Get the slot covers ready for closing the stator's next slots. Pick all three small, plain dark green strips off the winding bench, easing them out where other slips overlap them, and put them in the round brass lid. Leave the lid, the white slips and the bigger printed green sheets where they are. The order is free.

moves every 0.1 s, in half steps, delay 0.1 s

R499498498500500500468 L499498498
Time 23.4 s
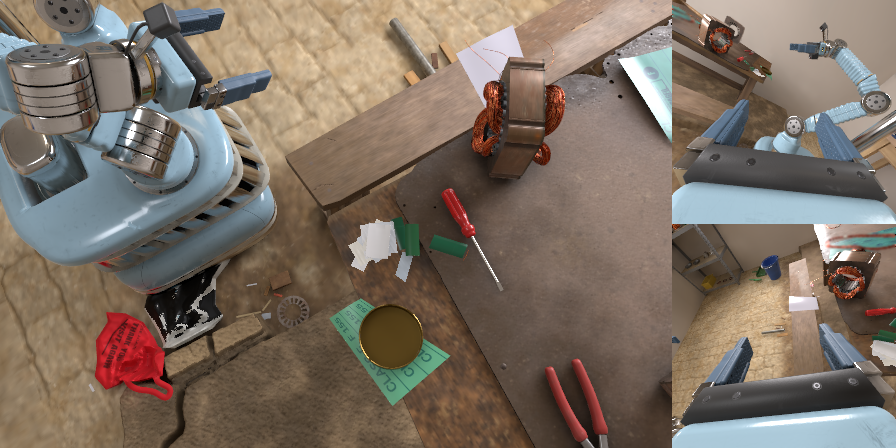C569 R462633359565550557558516420094e357627363 L421650466533507406415459467094e334622485

R513510491499504503500
R536528473496510505500
R561550457493518508500
R578566443491522512500
R587574438492526514500
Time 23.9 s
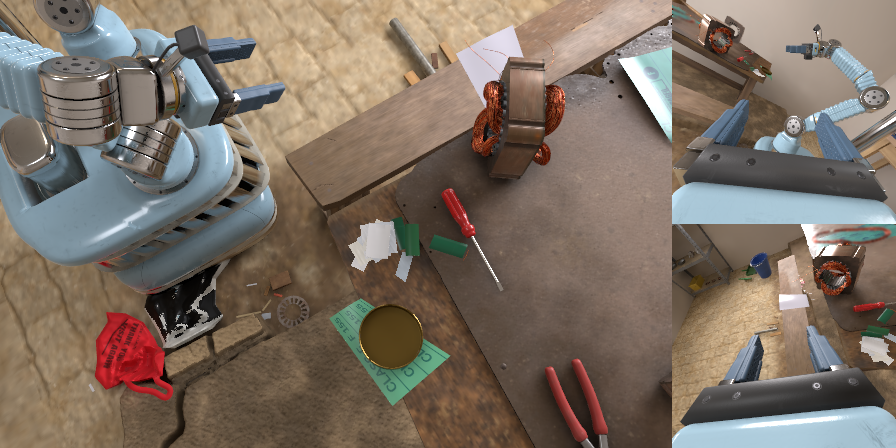C569 R472641352568555548549516414062e364623362 L421650465533507406415459467094e334622485

R589576434490528515500
R588574435489528513500
R588574433489528513500
R588574433489528513500
R587576434489528513500
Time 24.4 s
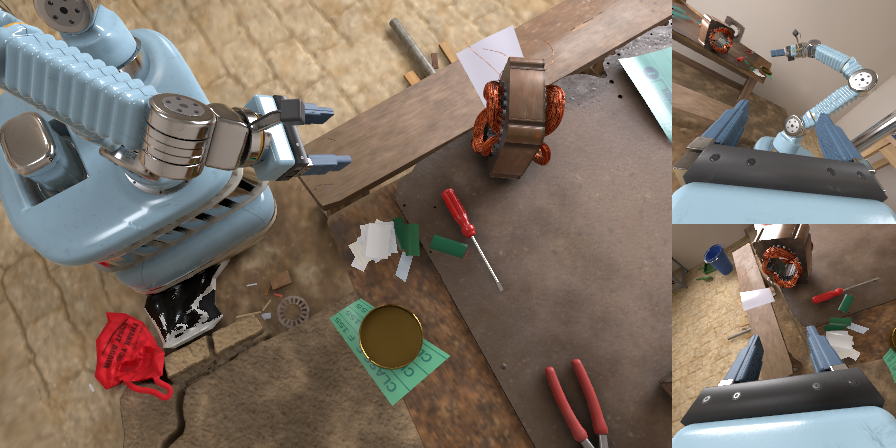C569 R492659337569566530529514405062e380618359 L421650465533507406415459467094e334622485

R588576435489528513500
R587574434489528513500
R585574435489528513500
R581576437489528513500 L498496501
R564574451491524509500
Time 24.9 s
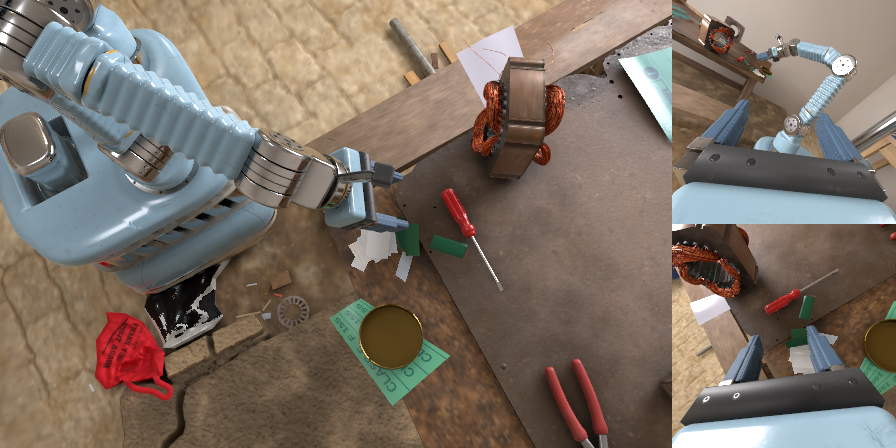C569 R515680320563577507502507400062e407619349 L421650465533507406415459467094e334622485

R537564472
R512542489
R501520497 L497498499
hold
hold
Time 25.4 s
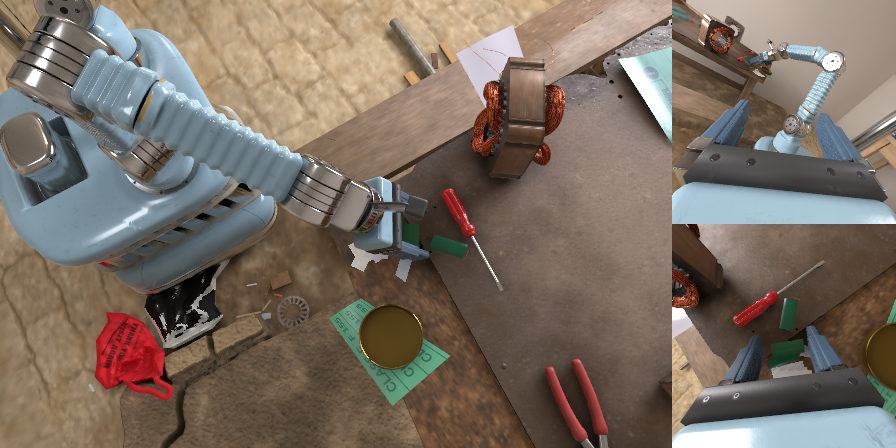C569 R520690316562578502497505400062e413620344 L421650465533507406415459467094e334622485

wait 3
R497494499
R497492499
hold
R500496500
hold
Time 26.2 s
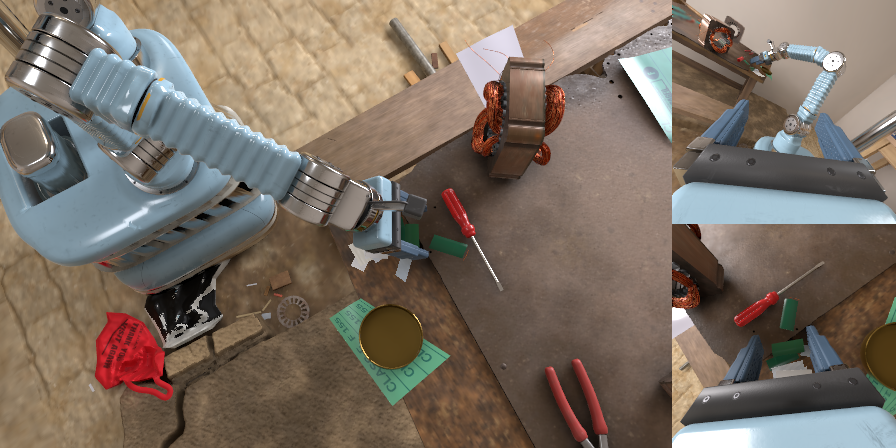C569 R520690316562578502497505400062e413620345 L421650465533507406415459467094e334622485

hold
R497500499
R498504501
R500508500499498498500
R500508500
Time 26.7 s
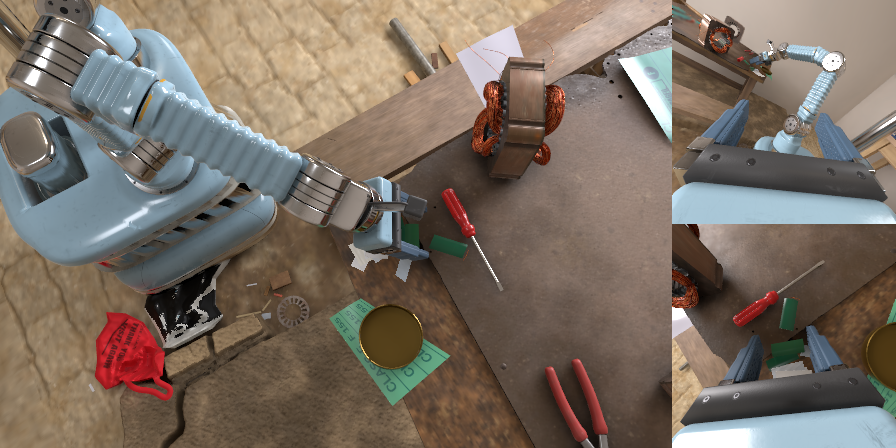C569 R520691316563578502497504400062e413620344 L421650465533507406415459467094e334622485

R500508500
R498508501
R500508500
R500508500
R500508500
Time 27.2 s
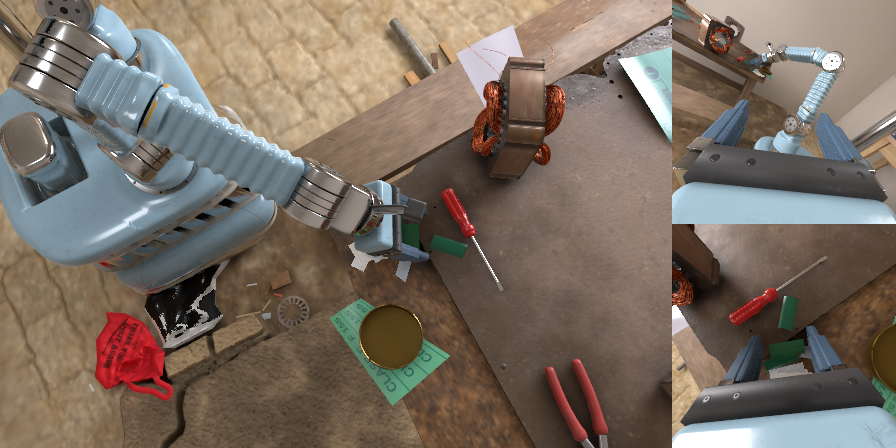C569 R521694316563578502498504400062e414621344 L421650465533507406415459467094e334622485

R498508501
R498508501
R498508501
R497508499
R497508499
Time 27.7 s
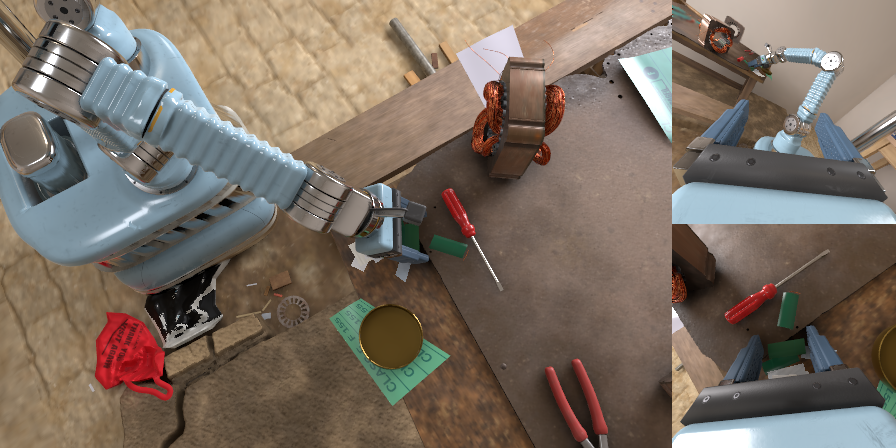C569 R521697316563578502497504400062e415621343 L421650465533507406415459467094e334622485

hold
R498496501
hold
hold
R499496498
hold
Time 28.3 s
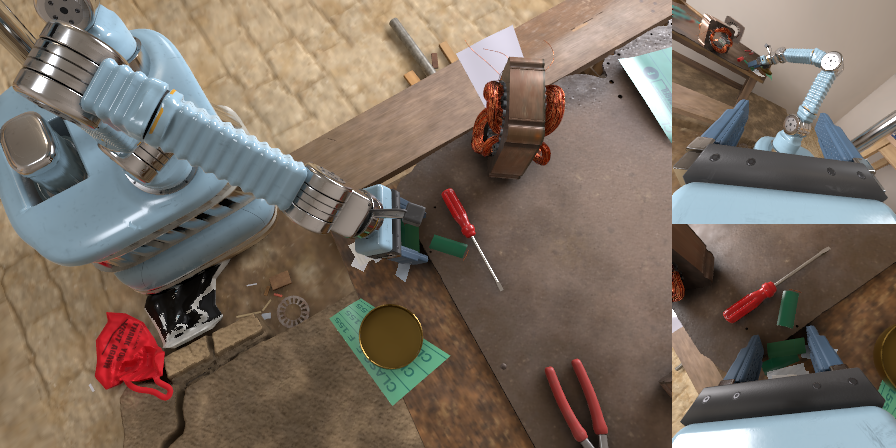C569 R521697316563578502497504400062e415621343 L421650465533507406415459467094e334622485

hold
R498498501500500500488
hold
hold
R499492498
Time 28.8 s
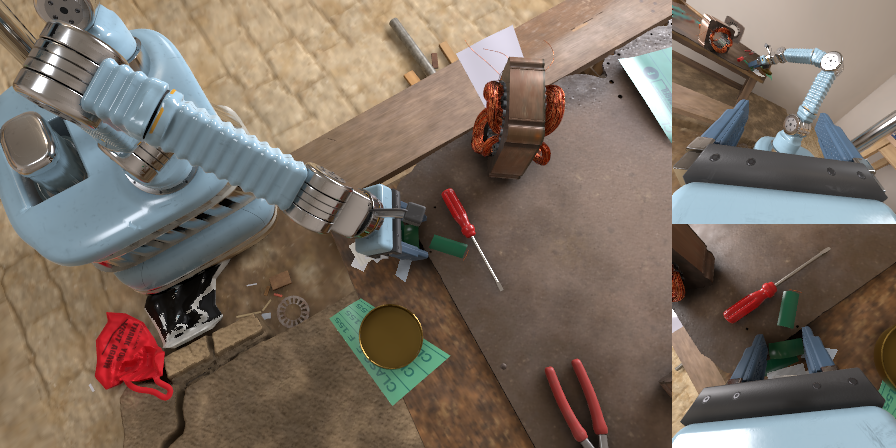C569 R521697316563578502498504400050e415621343 L421650465533507406415459467094e334622485

R499486498
R499476498
R498468501
R498466501
R498470501
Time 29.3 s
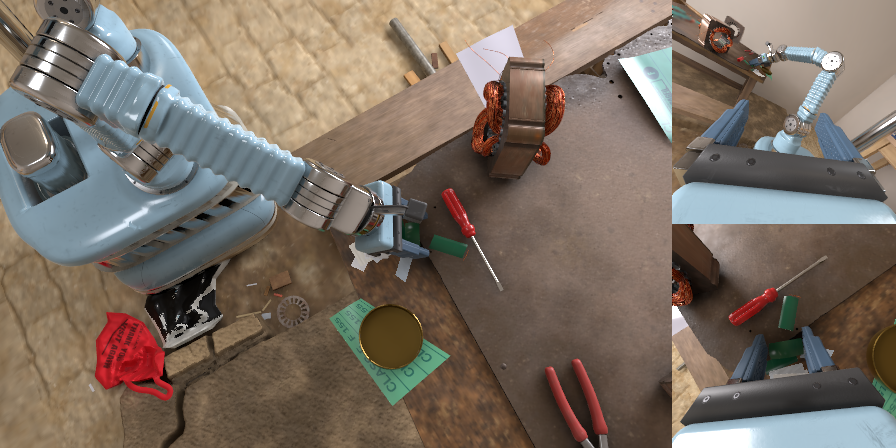C569 R521693316563578502497504400050e414621344 L421650465533507406415459467094e334622485

R499478498
hold
hold
hold
R489488467500506500500
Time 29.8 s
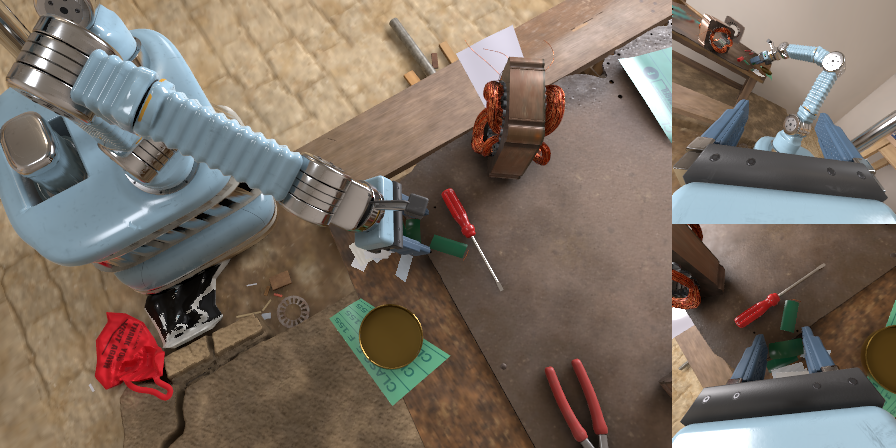C569 R521690316563578502497504400050e413620344 L421650465533507406415459467094e334622485

R478480432497510499500
R467478395497514499500
R461486375496518500500
R458496366496520500500
R460506369495520498500
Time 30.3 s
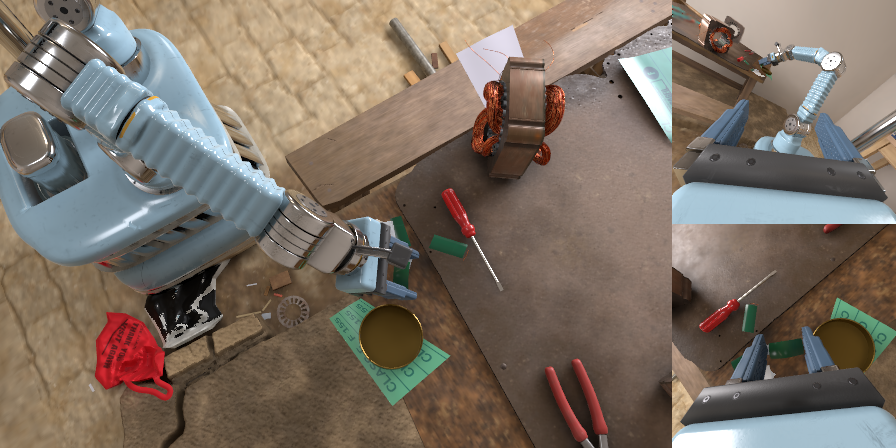C569 R513687291562578492485502401050e414621342 L421650465533507406415459467094e334622485

R470522405496514497500
R481536444497508499500
R491538480
R497530495
R498518501
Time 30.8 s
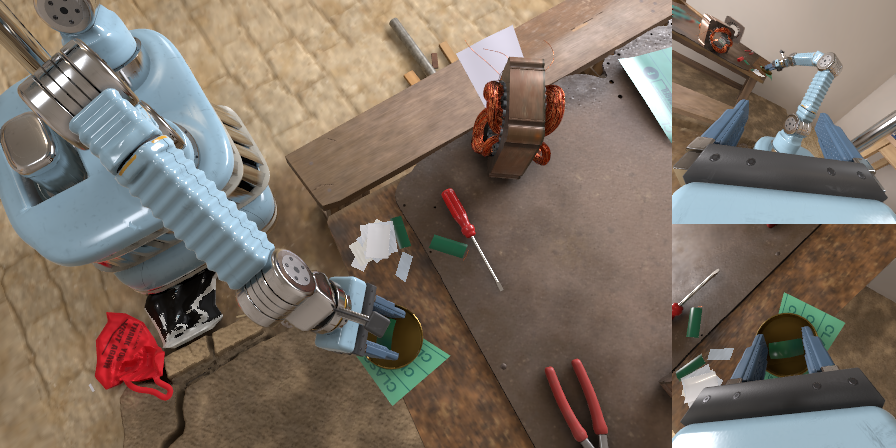C569 R509695277562577487479500402050e417624338 L421650465533507406415459467094e334622485

R498510501
hold
hold
hold
R498496501500500500508
hold
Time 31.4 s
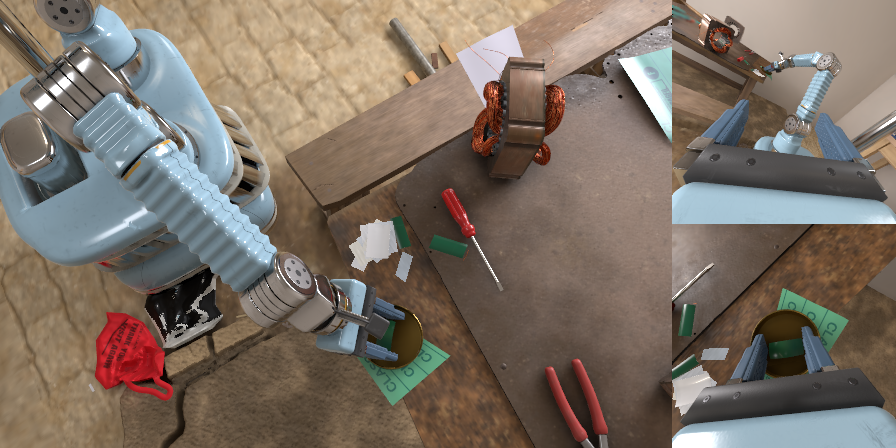C569 R509697277562577486478500402050e418624337 L421650465533507406415459467094e334622485

hold
hold
R497494499
R497486499
R498474501
R500452509
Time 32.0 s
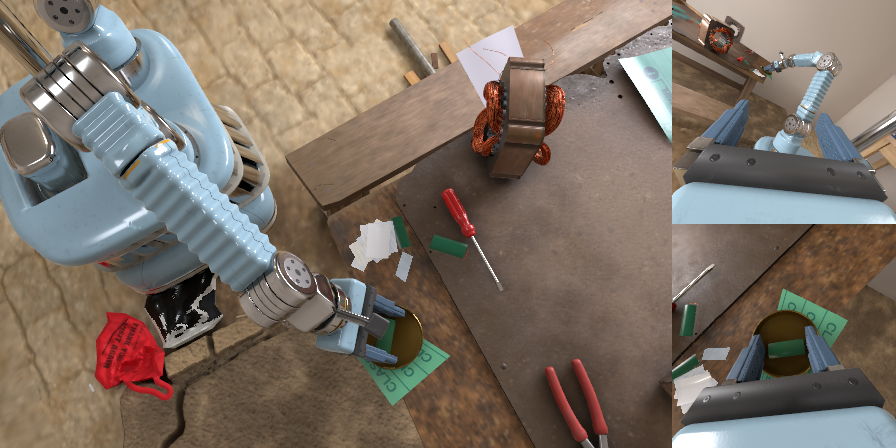C569 R508695277562578486478500402058e418624337 L421650465533507406415459467094e334622485

R504438523500498500500
R509450561500482500500
R515472601500466500500
R520492626499458503500
R520498631499458503500
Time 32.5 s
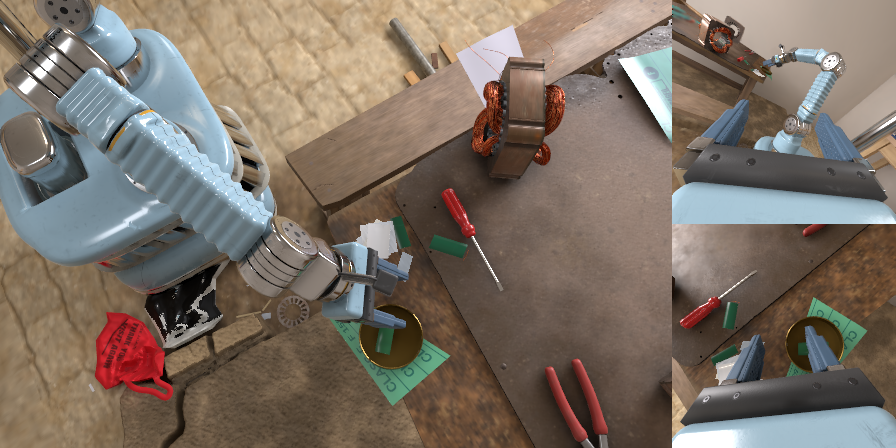C569 R511686292563578495493500400058e414621342 L421650465533507406415459467094e334622485

R518506632501456502500
R516512624501458502500
R511530585501472502500
R504540544
R499532514
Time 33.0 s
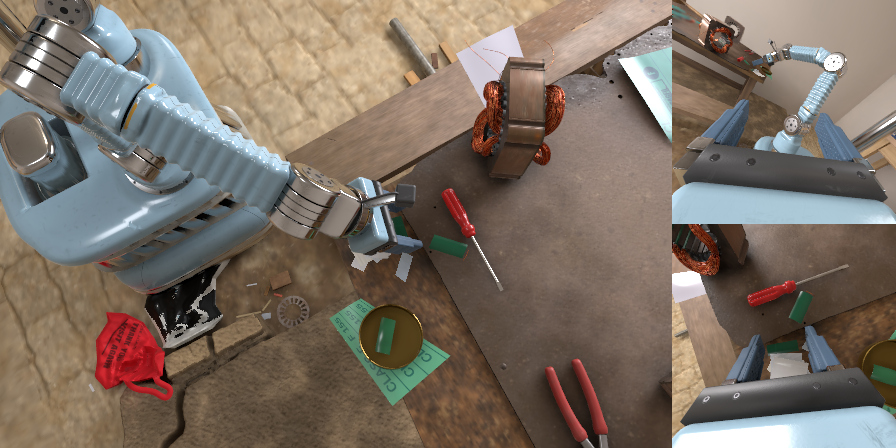C569 R516691319560579514523499403058e411620344 L421650466533507406415459467094e334622485

hold
hold
hold
R499500498500498500505
R500504500
R499508503
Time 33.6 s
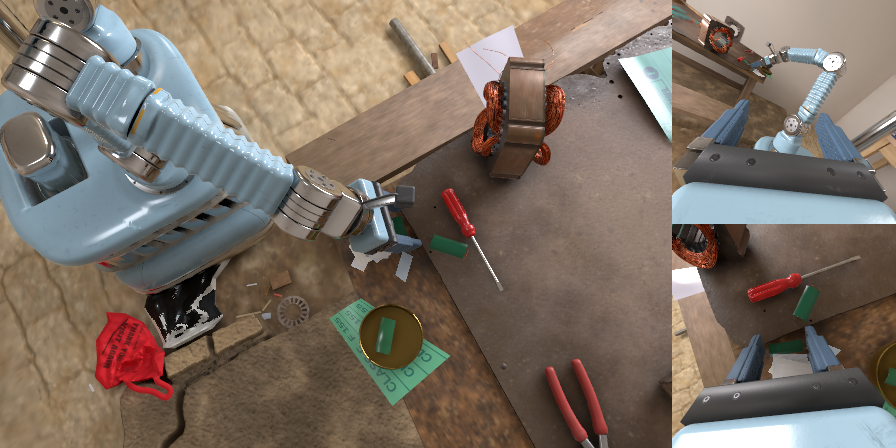C569 R516694320560579515524500403063e413621343 L421650465533507406415459467094e334622485

R499508503
R498508501
R498508501
R498510501
R498510501
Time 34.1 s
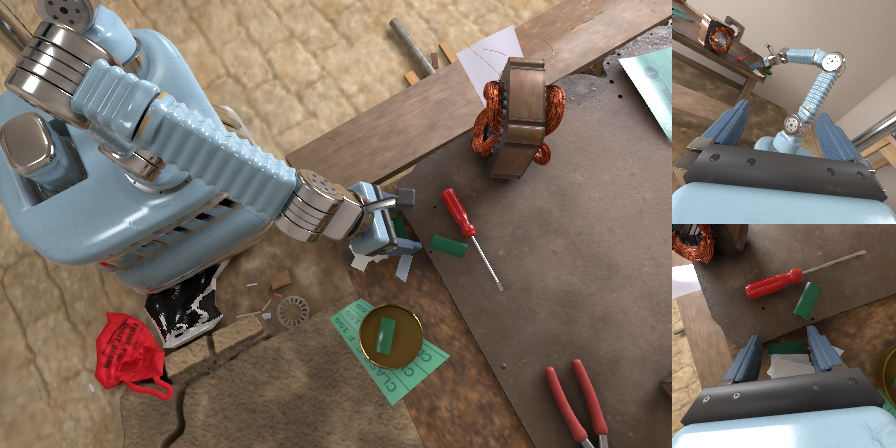C569 R516697320560579515524500403063e413621343 L421650465533507406415459467094e334622485

R498508501
R498508501
R498508501
R498498501
hold
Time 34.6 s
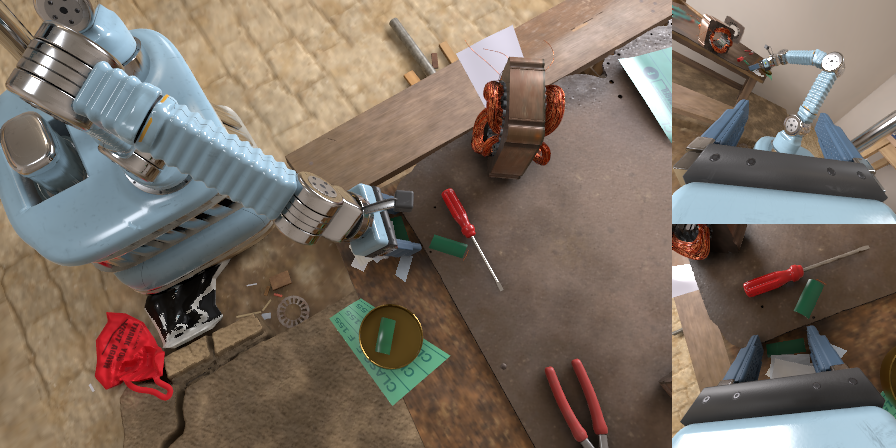C569 R516698320560578515524500403063e414621342 L421650466533507406415459467094e334622485

hold
hold
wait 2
R497496499500498500487
hold
hold
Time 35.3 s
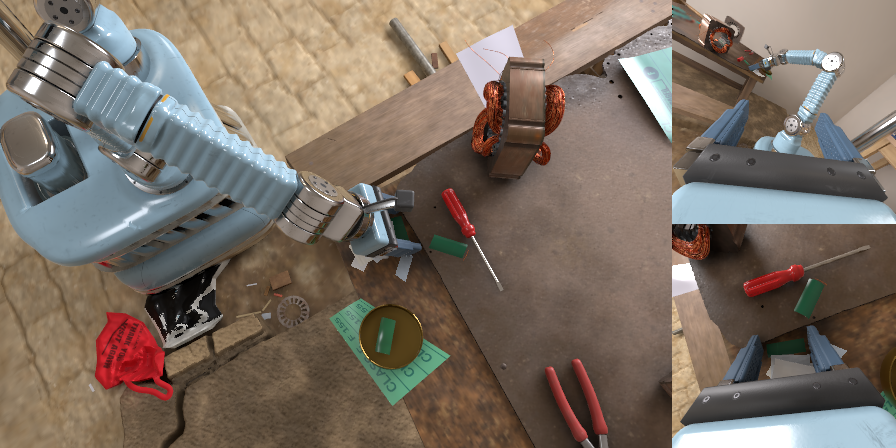C569 R516698320560579515524499403058e414621342 L421650465533507406415459467094e334622485

R500498500
R500496500
R503494501
R505492502
R505490502
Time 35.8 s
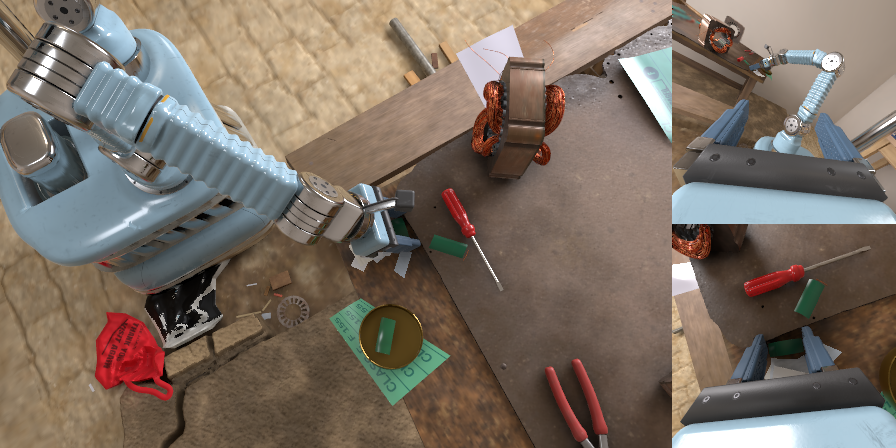C569 R516698320560579515525499403050e414621342 L421650465533507406415459467094e334622485

R503486501
R500478500
R500470500
R498464501
R498470501
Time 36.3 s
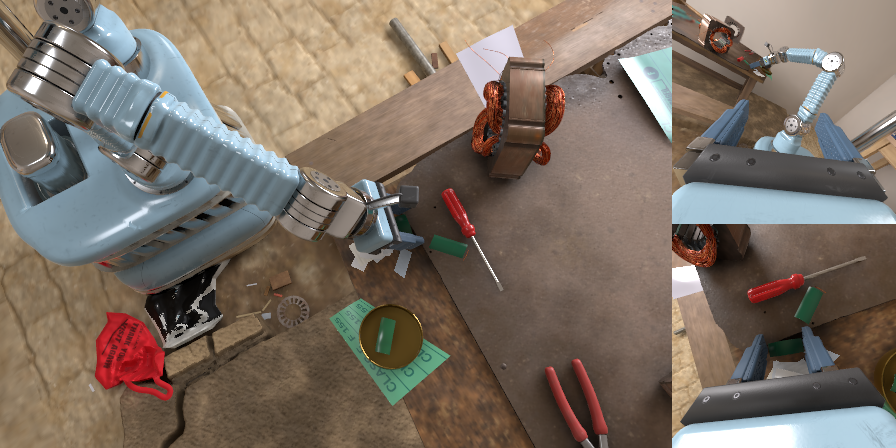C569 R517694321560579515525499403050e413621343 L421650465533507406415459467094e334622485

R499480498
R499492498
hold
hold
R493488472502510499500
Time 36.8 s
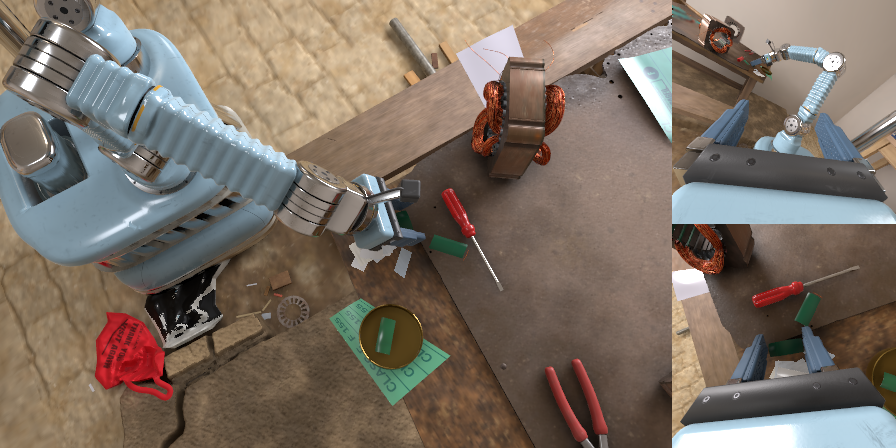C569 R517691321560579515525500403050e413621343 L421650465533507406415459467094e334622485

R489478442502518499500
R481474412501526497500
R480480397499530498500
R477488385499536498500
R477496385501536497500
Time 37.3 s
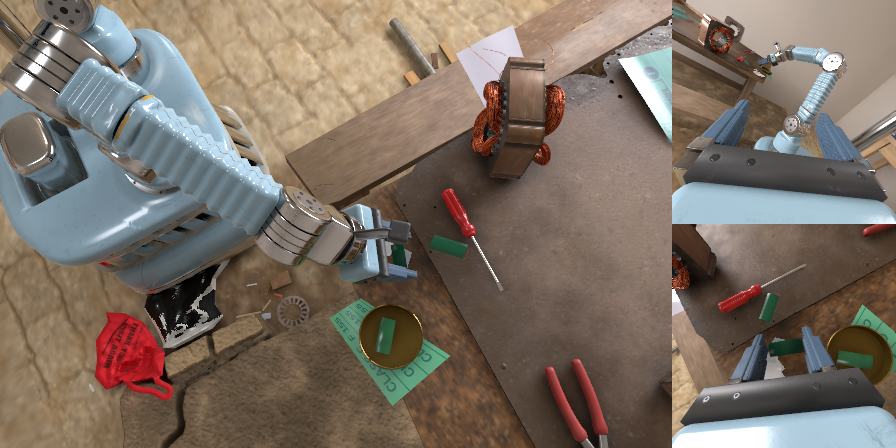C569 R513687299562578502503500400050e413621342 L421650465533507406415459467094e334622485

R476502386501538497500
R477508392499538498500
R482522423499526498500
R490534457
R495536487
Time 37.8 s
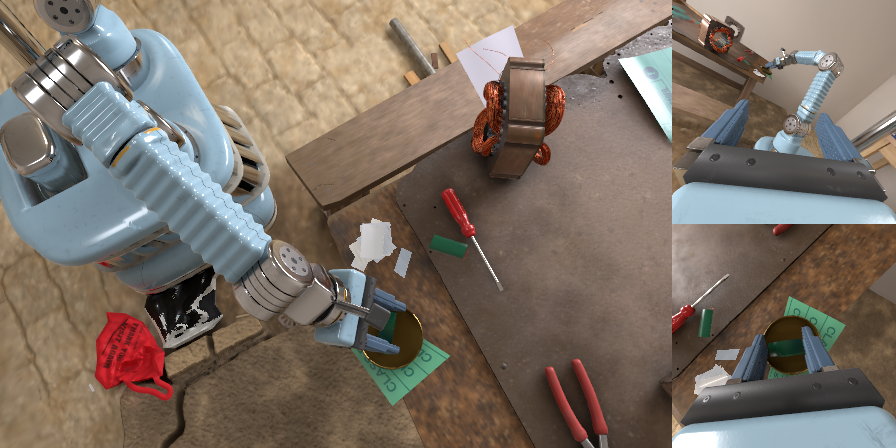C569 R508690278562577487479501402050e416623339 L421650465533507406415459467094e334622485

R498528497
R498518501
R498510501
hold
hold
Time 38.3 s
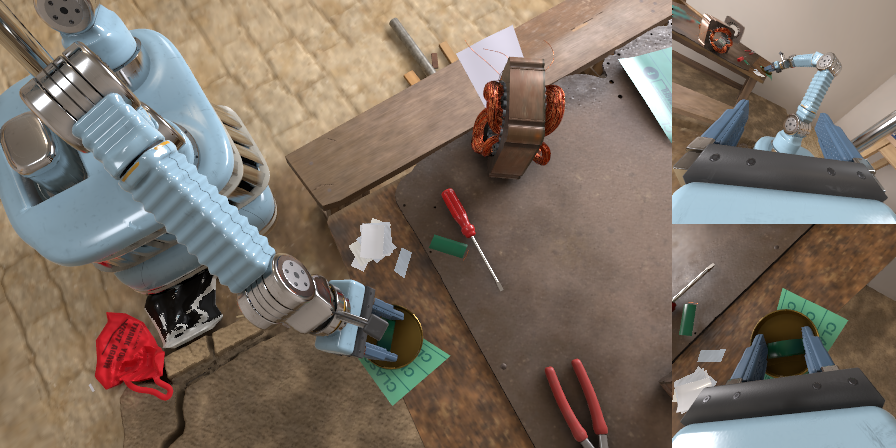C569 R508696277562577487479500402050e418624337 L421650465533507406415459467094e334622485

hold
R498496501500500500509
hold
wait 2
R498492501
R498482501
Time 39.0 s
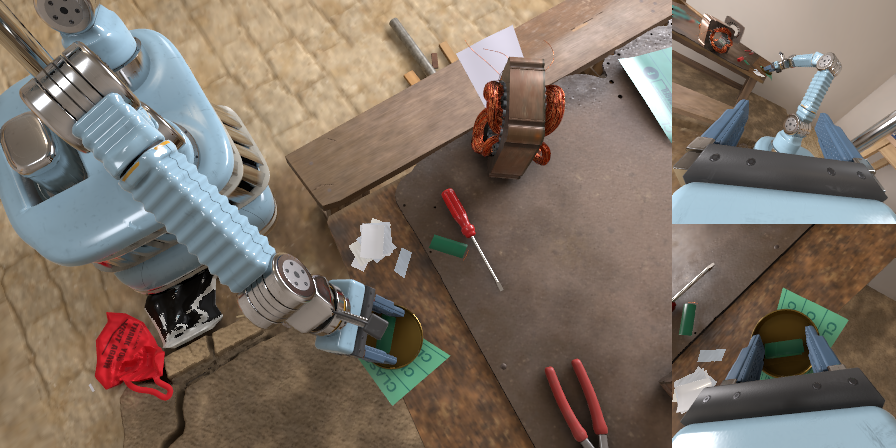C569 R508696277562577487479500402059e417624337 L421650465533507406415459467094e334622485

R500464504
R503442510
R516440537498502497500
R533456576497506490500
R546478607498510488500
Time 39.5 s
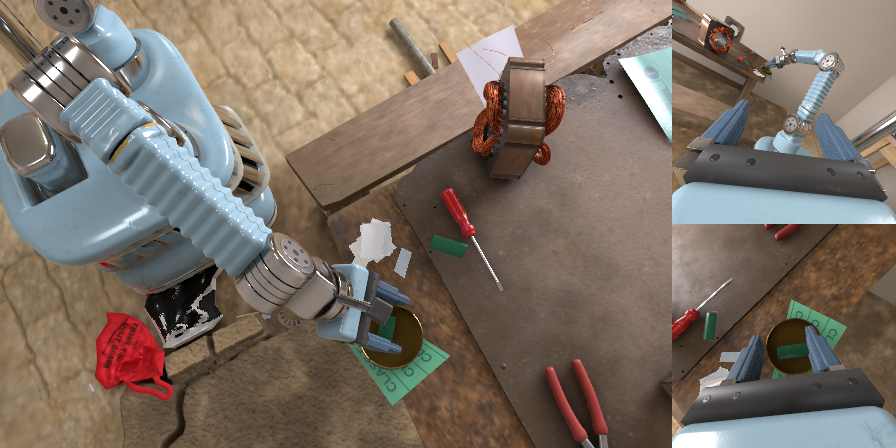C569 R512686285564575485477500403059e413621341 L421650465533507406415459467094e334622485

R549490617498510488500
R544496604496508489500
R533500576497506490500
R526502554501504493500
R522502545501504493500
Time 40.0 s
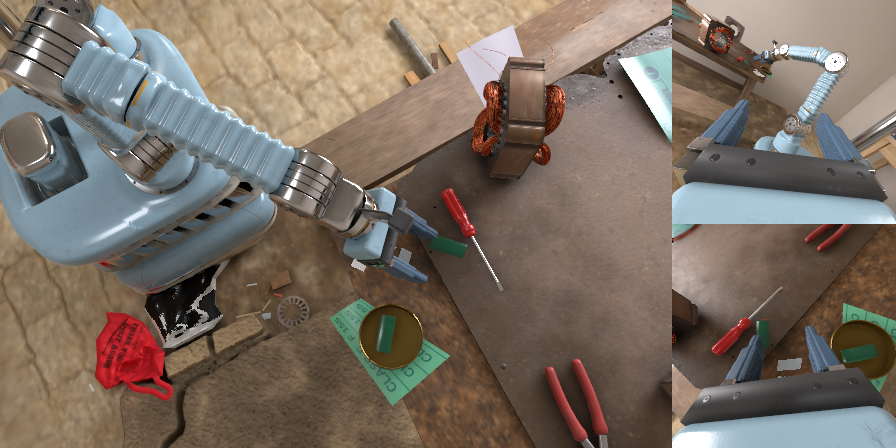C569 R522686306569569479471499404059e411619347 L421650465533507406415459467094e334622485

R522502545499504494500
R523512533
R529530518
R525534504
R512520500
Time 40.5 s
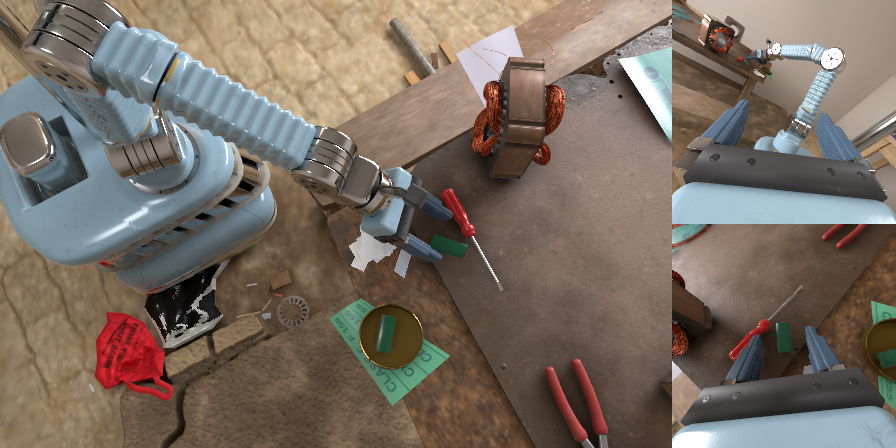C569 R529691313570567477469500405059e419620352 L421650465533507406415459467094e334622485

hold
hold
hold
R500496500500500500475
R502500499
R503504498
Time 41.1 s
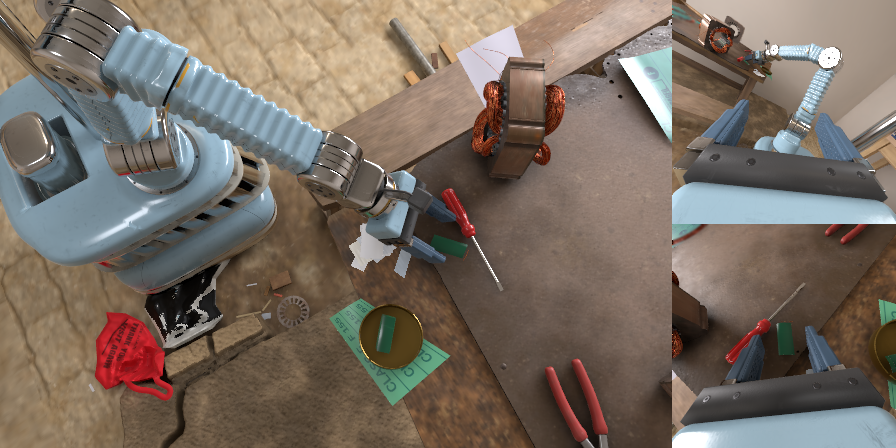C569 R529692314570567477469500405059e419620352 L421650465533507406415459467094e334622485

R503508498
R503508498
R503508498
R503506498
R504506500
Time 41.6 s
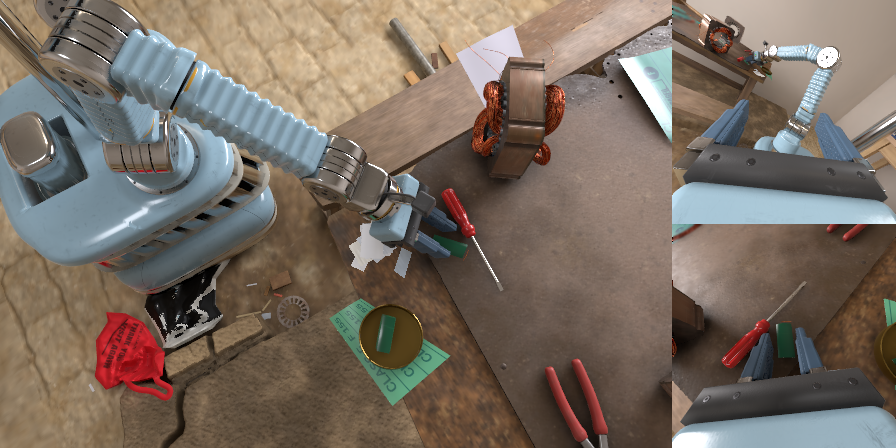C569 R531695313570567477469500405034e422621351 L421650465533507406415459467094e334622485

R506506499
R503506498
R502504499
hold
R498498501
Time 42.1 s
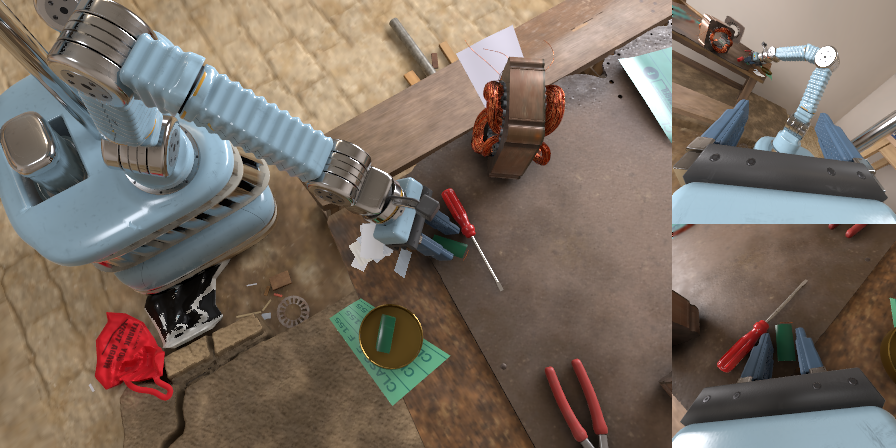C569 R532697313570567477469500405035e423621351 L421650465533507406415459467094e334622485

R500498500
hold
hold
hold
hold
R499498498500500500488
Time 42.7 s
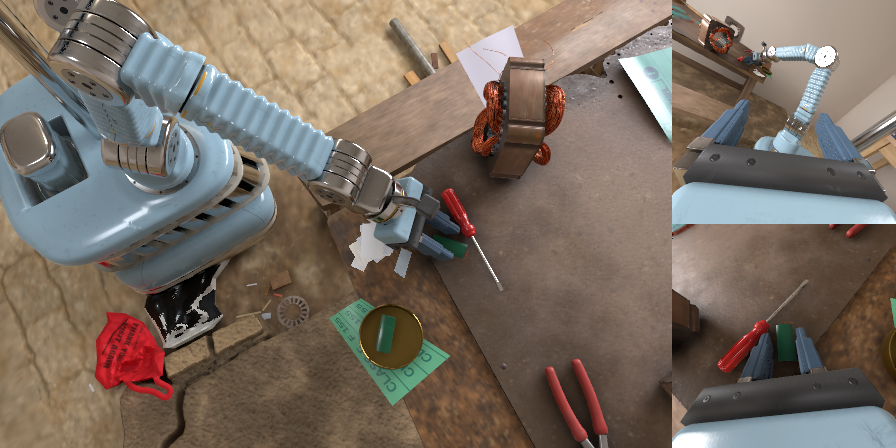C569 R532697313570567477469500405034e423621351 L421650466533507406415459467094e334622485

hold
hold
hold
hold
R499494498
R499486498
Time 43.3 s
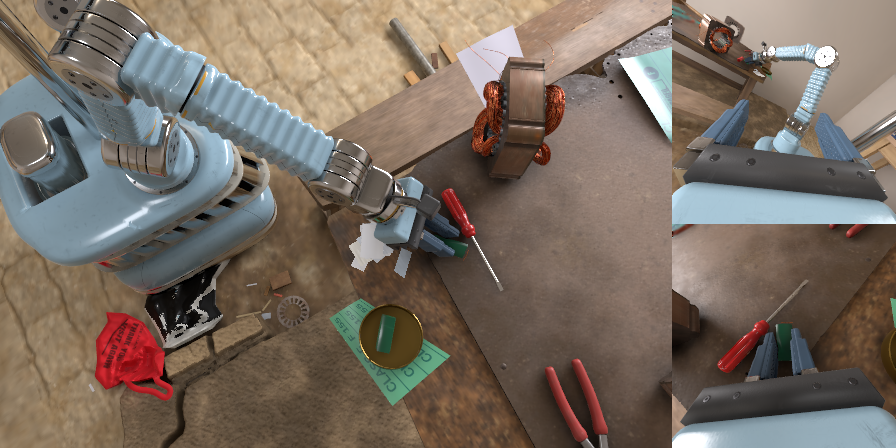C569 R532697313570567477469500405022e424621351 L421650466533507406415459467094e334622485

R498476501
R498468501e493494516
R498466501e494494517
R498468501e493496513
R498478501e495498507
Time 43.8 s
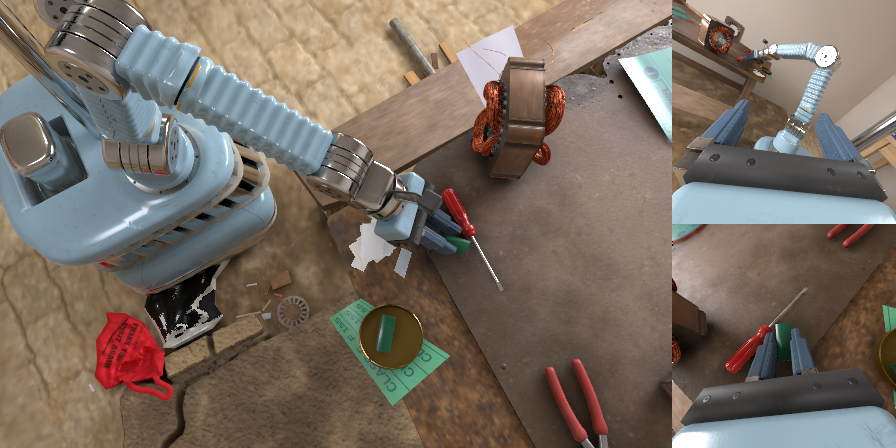C569 R532691313570567477469500405022e422620354 L421650465533507406415459467094e334622485

R497488499e497500504
Re498500501
R498496501501500497500
hold
hold
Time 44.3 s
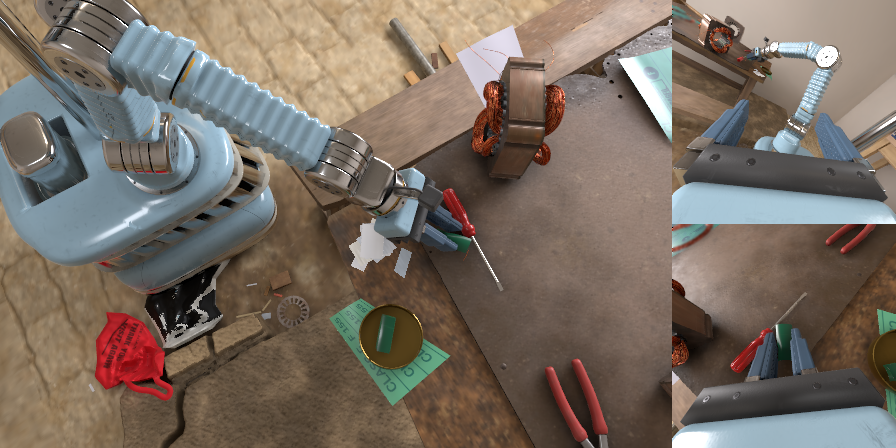C569 R532689313571567477469500405022e421620354 L421650465533507406415459467094e334622485

hold
hold
R484490475499498503500
R470484450501496506500
R457482426502494508500
R447484413503494510500
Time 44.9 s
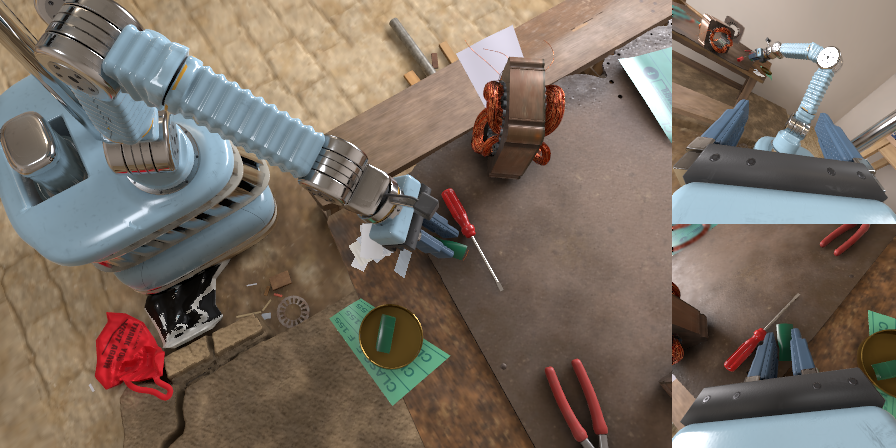C569 R529687307569569479470500404022e419620350 L421650465533507406415459467094e334622485

R442492404503492510500
R441498402503492510500
R441506402503492510500
R443512410501492511500
R459524434502494508500
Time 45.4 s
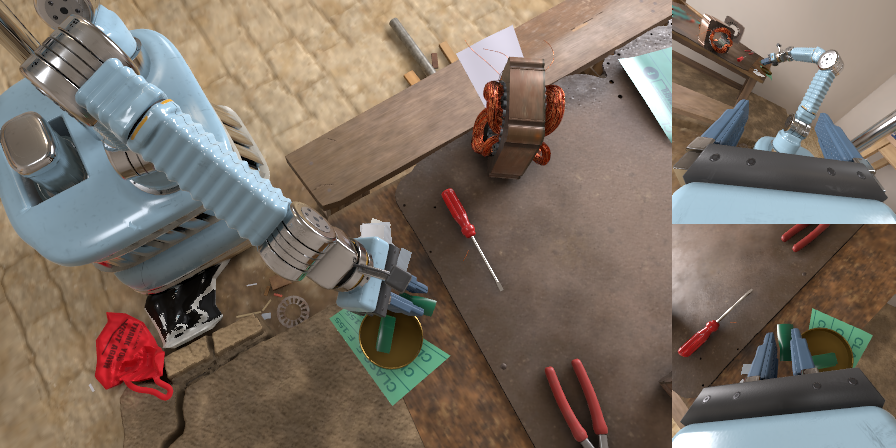C569 R516687286565574484476500403022e417622343 L421650465533507406415459467094e334622485

R478534464
R491532489
R496522497
R498510501
R497506499
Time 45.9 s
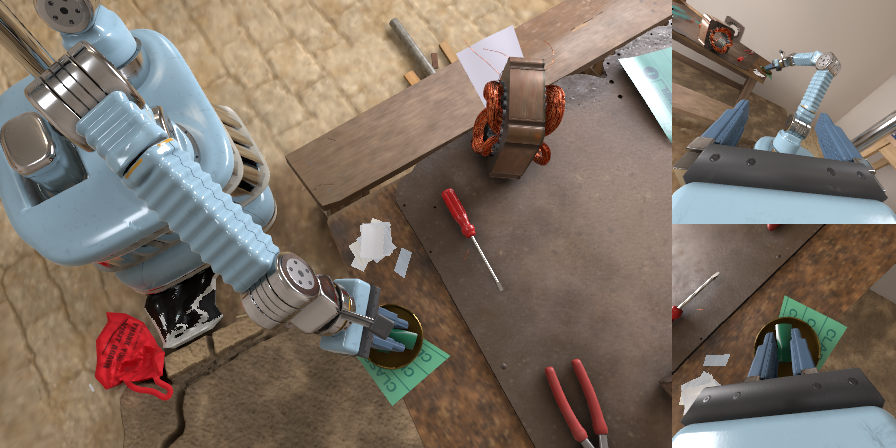C569 R510695277563577487479501402022e419624337 L421650465533507406415459467094e334622485

R497502499
hold
hold
hold
hold
R498496501500500500528
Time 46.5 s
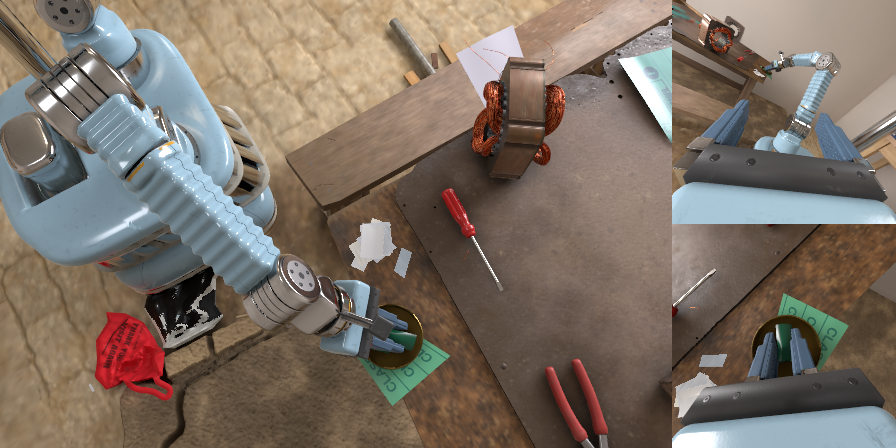C569 R510696277563577487479501402022e419624337 L421650465533507406415459467094e334622485

hold
hold
hold
R500492500
R498482501
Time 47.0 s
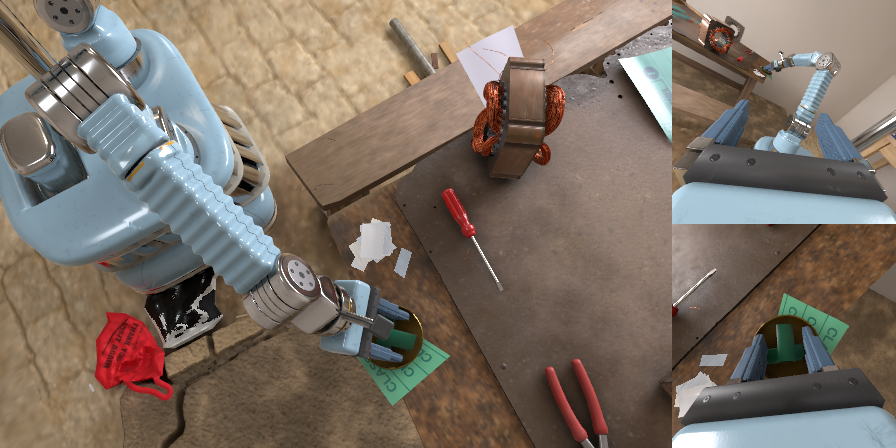C569 R510695277563577487479501402050e419624337 L421650465533507406415459467094e334622485

R497464502
R494442501
R483426511
R464416527e485476563
R447412541e479472585
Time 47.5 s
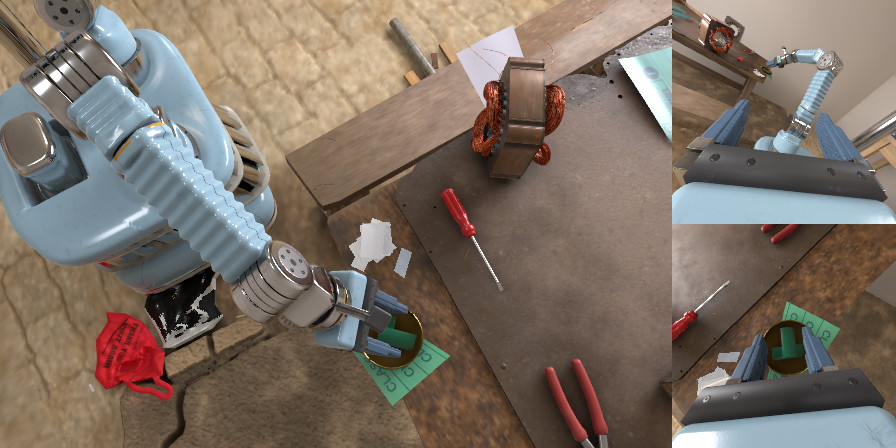C569 R507682279563577487479501402050e417621344 L421650465533507406415459467094e334622485

R438414548
R441426546
R452442538
R470464524
R485482510
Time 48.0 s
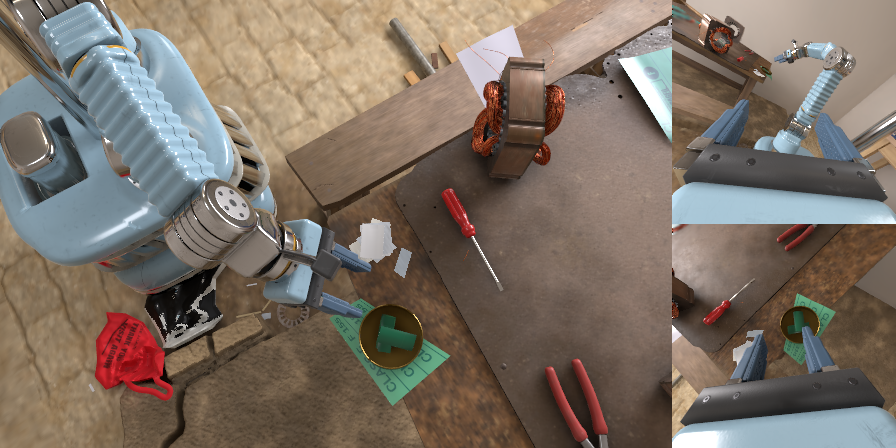C569 R495666289563576486479500402050e411617362 L421650466533507406415459467094e334622485

hold
hold
hold
hold
hold
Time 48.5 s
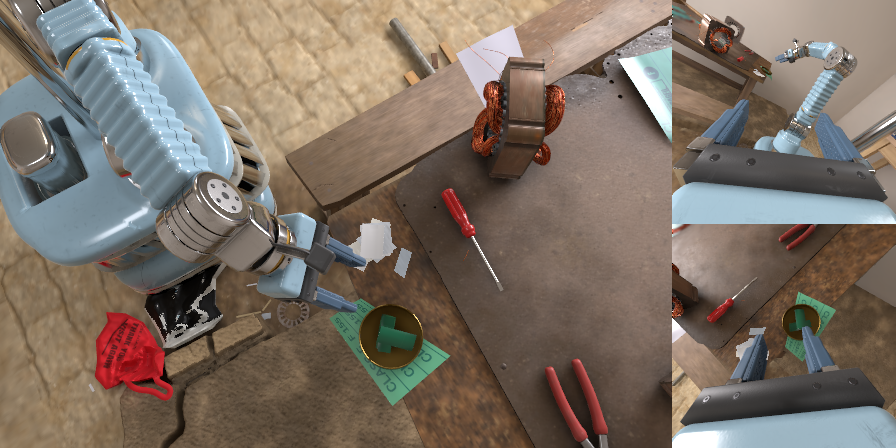C569 R495666290563577487479500402050e411617362 L421650465533507406415459467094e334622485

hold
hold
hold
hold
hold
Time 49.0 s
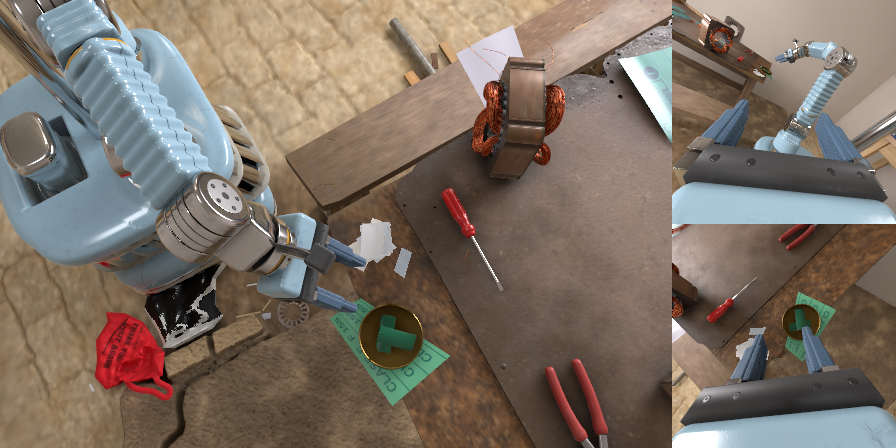C569 R495666290563577487479500402050e411617362 L421650465533507406415459467094e334622485

done
